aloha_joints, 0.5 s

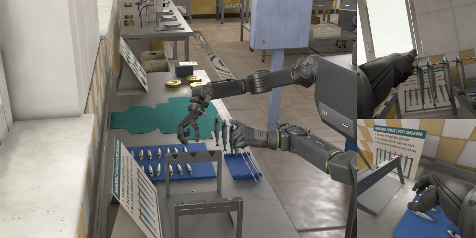R joints 30 63 -31 97 86 -52 29, 539 -290 151, -7 60 -79, 100 -2 -10, 29, tips 12 18 105, 20 60 105, 5 60 105, -8 34 56, -18 33 50. L joints 76 45 -96 132 -19 -65 126, 507 13 284, 59 -60 -54, -74 -12 -67, 0, tips 46 -84 65, 19 -39 47, 4 -37 44, -10 -35 39, -24 -38 44. Torso joints 825. Base. Camera 1009 1180 890, -25 -89 -39, -96 28 -2
[1.323, 0.782, -1.677, 2.311, -0.329, -1.137, 2.191, 0.00, 0.046, -0.084, 0.065, 0.019, -0.039, 0.047, 0.004, -0.037, 0.044, -0.010, -0.035, 0.039, -0.024, -0.038, 0.044, 0.517, 1.098, -0.536, 1.690, 1.504, -0.904, 0.508, 0.36, 0.012, 0.018, 0.105, 0.020, 0.060, 0.105, 0.005, 0.060, 0.105, -0.008, 0.034, 0.056, -0.018, 0.033, 0.050, 0.825, 0.000, 0.000, 0.000]

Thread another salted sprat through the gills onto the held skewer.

[1.322, 0.783, -1.677, 2.312, -0.329, -1.136, 2.193, 0.00, 0.045, -0.084, 0.065, 0.019, -0.040, 0.046, 0.004, -0.038, 0.044, -0.010, -0.036, 0.038, -0.024, -0.038, 0.044, 0.574, 1.027, -0.758, 1.809, 0.688, -1.083, 0.835, 0.36, 0.012, 0.019, 0.105, 0.020, 0.060, 0.105, 0.005, 0.060, 0.105, -0.008, 0.034, 0.056, -0.018, 0.032, 0.049, 0.825, 0.000, 0.000, 0.000]
